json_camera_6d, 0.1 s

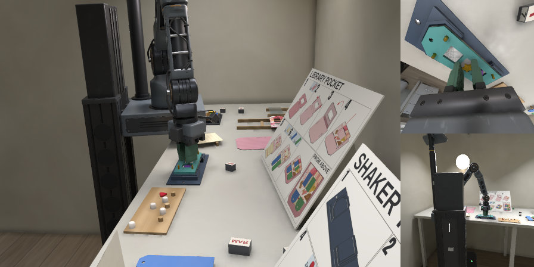R -35 65 1056, 6 96 28, 72 16 -67, 19. Base. Camera 401, -5 -96 -28
{"arm": {"position": [-0.035, 0.065, 1.056], "rotation": [0.690, -0.240, 0.683, 0.722, 0.156, -0.674], "gripper": 0.019}, "base": [0.000, 0.000, 0.000]}

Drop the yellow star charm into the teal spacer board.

{"arm": {"position": [-0.035, 0.068, 1.057], "rotation": [0.690, -0.240, 0.683, 0.722, 0.156, -0.674], "gripper": 0.016}, "base": [0.000, 0.000, 0.000]}
